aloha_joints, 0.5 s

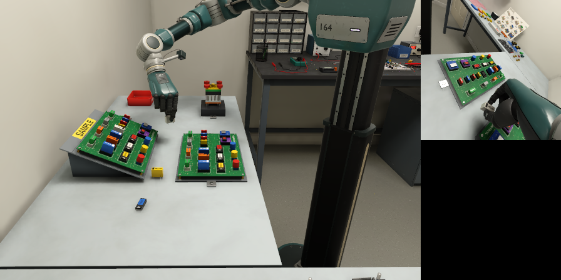R joints -19 77 -1 99 112 -64 -84, 364 -366 89, 0 0 -100, 20 98 0, 2, tips 15 35 124, 16 57 125, 7 45 63, -10 42 56, -22 42 51. Torso joints 826. Base. Camera 876 420 456, -59 -68 -44, -76 65 1
[-0.324, 1.341, -0.016, 1.726, 1.960, -1.118, -1.464, 0.02, 0.015, 0.035, 0.124, 0.016, 0.057, 0.125, 0.007, 0.045, 0.063, -0.010, 0.042, 0.056, -0.022, 0.042, 0.051, 0.826, 0.000, 0.000, 0.000]

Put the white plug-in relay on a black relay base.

[-0.410, 1.365, -0.121, 2.153, 1.425, -0.661, -0.531, 0.01, 0.016, 0.047, 0.120, 0.018, 0.045, 0.121, 0.007, 0.045, 0.063, -0.011, 0.042, 0.056, -0.022, 0.042, 0.051, 0.825, 0.000, 0.000, 0.001]
